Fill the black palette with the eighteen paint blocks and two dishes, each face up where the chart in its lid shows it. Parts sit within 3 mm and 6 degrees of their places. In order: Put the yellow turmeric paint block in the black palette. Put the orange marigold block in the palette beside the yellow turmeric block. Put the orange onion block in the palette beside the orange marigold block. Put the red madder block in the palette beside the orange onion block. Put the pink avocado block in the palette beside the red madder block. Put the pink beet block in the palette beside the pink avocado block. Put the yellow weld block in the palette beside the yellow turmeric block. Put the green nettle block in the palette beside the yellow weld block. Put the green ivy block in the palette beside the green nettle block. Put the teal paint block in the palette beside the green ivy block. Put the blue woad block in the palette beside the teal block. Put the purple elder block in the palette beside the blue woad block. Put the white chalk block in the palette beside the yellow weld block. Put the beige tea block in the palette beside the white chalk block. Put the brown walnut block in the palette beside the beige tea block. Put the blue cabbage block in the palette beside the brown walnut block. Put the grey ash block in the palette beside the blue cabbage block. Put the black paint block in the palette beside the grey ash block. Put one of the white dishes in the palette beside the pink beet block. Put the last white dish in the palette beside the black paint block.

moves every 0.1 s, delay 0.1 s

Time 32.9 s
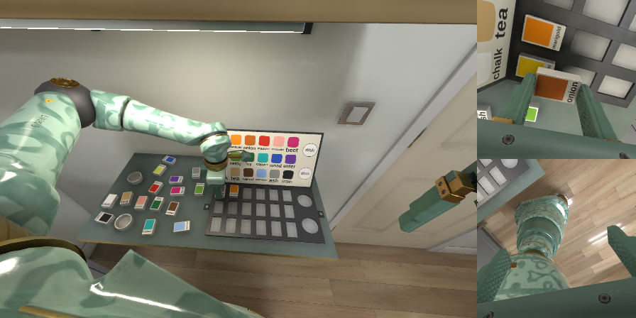C546 R569559268500600500591499458110e626524232 L488627338500600500498500400047e421545331 E524546

L543502510500503500500
L532505508
L518512504501501499500
L507517502
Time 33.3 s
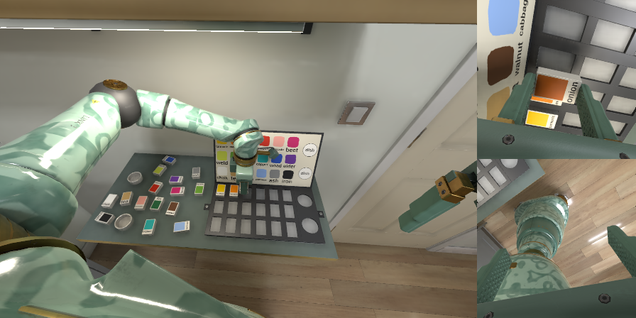C546 R569559268500600500591499458110e626524232 L507628342500600499494499400047e439548334 E524546

L501516500
L500510500
L500505500
hold
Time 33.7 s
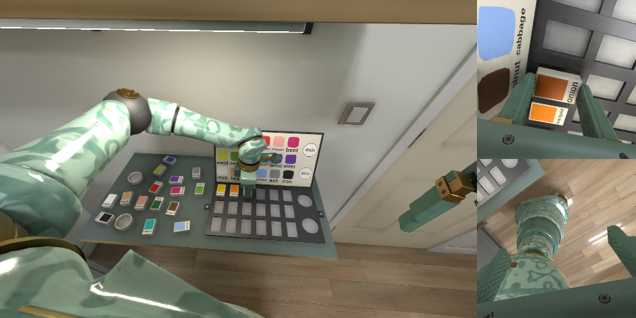C546 R569559268500600500591500458110e627525232 L509634343501600500493500400047e442552334 E524546

hold
L499501499
L499503499
L499505499
L499506499
